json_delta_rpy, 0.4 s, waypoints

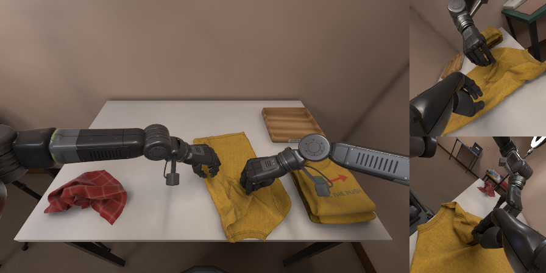R 368 -141 840, -4 19 -98, -4 98 19, 0, tips 13 45 123, 22 52 126, 3 46 123, -13 47 122, -27 49 109. L 421 -12 848, 3 -14 -99, -26 95 -14, 9, tips 15 -35 124, 21 -59 125, 4 -59 125, -13 -59 122, -28 -62 109. Base. Head 0 42. Camera 110 -1 1349, 69 0 -72, 0 -100 0

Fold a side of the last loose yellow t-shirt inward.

{"right": {"position": {"x": 1.0, "y": -10.6, "z": 0.7}, "rotation": {"roll": 3.3, "pitch": 0.5, "yaw": 0.0}, "thumb": {"thumb_x": 7.5, "thumb_y": 38.1, "thumb_z": -23.7}, "index": {"index_x": -3.4, "index_y": -26.9, "index_z": -14.0}, "middle": {"middle_x": 1.9, "middle_y": -8.1, "middle_z": -4.7}, "ring": {"ring_x": 0.0, "ring_y": 0.8, "ring_z": 0.0}, "little": {"little_x": 0.0, "little_y": 0.4, "little_z": 0.0}}, "left": {"position": {"x": 0.1, "y": 0.6, "z": 0.0}, "rotation": {"roll": -0.7, "pitch": -0.3, "yaw": -0.4}, "thumb": {"thumb_x": 0.1, "thumb_y": 0.2, "thumb_z": 0.1}, "index": {"index_x": 0.0, "index_y": -0.4, "index_z": 0.5}, "middle": {"middle_x": -0.8, "middle_y": -1.1, "middle_z": -0.4}, "ring": {"ring_x": 0.0, "ring_y": -0.3, "ring_z": -0.2}, "little": {"little_x": 0.4, "little_y": -0.1, "little_z": -0.1}}, "base": {"forward": 0.0, "left": -0.2, "turn_left": 0.0}, "head": {"pan": -0.2, "tilt": 0.0}}
